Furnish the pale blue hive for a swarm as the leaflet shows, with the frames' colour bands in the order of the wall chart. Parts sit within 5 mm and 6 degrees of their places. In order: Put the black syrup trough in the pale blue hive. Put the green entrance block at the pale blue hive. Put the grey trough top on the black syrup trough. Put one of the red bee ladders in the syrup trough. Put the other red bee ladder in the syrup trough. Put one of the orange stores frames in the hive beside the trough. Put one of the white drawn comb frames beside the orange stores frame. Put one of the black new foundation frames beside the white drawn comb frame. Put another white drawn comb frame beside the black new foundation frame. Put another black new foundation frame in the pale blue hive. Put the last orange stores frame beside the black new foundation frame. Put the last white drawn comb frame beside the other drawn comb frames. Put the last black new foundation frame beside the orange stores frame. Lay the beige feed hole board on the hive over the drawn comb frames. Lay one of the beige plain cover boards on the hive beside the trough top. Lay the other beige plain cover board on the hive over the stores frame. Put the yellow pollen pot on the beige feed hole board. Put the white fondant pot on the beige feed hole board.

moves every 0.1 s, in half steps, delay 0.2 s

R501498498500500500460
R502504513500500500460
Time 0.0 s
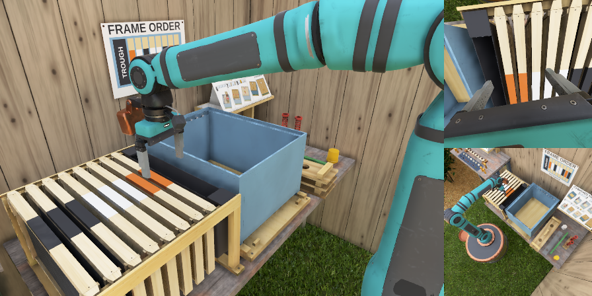C526 R462591409500600500445500416110

R504512533500502500460
R505524563500506500460
R507536592500510500467
R507544612500512500500
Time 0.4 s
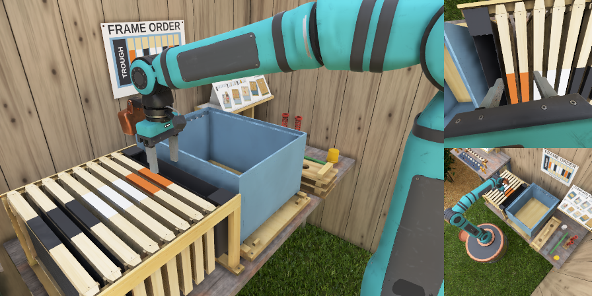C526 R462593413500600500444500417042

R508550622502512501500
R509550625502512501500
R510550623502514501500
R509544609502512501500
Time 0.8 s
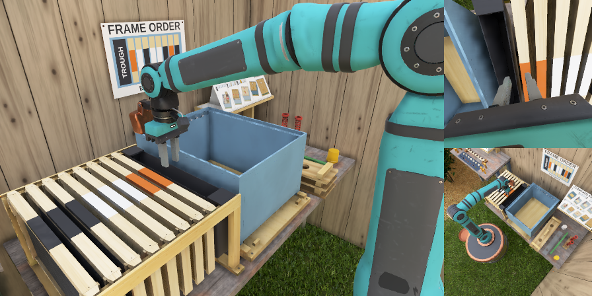C526 R463600431500600500439500421029

R507538587501510498500
R505530559
R504520533
R503514515
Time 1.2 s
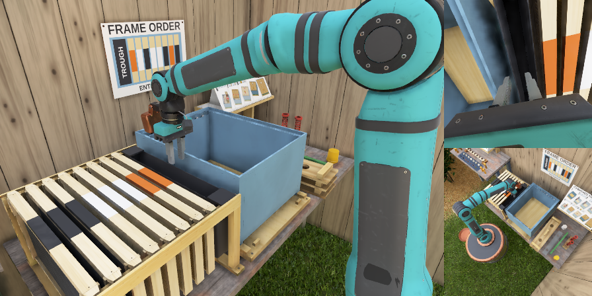C526 R464607446500600500435500424029

hold
R502502501
hold
hold
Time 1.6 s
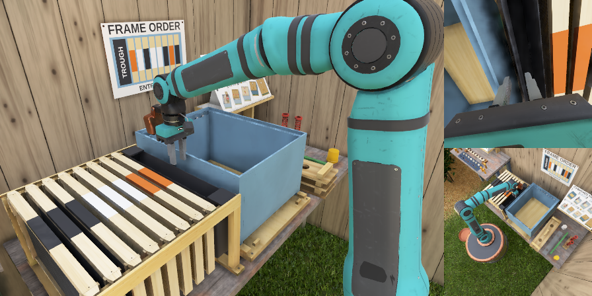C526 R464609448500600500434500425029

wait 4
R502496497
hold
hold
hold
R499500497
R498520496501502503500
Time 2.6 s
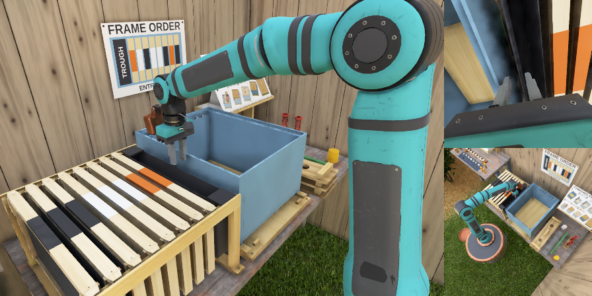C526 R464609448500600500434500424029

R495542497
R497558498
R499562497
R499556497
R501544498
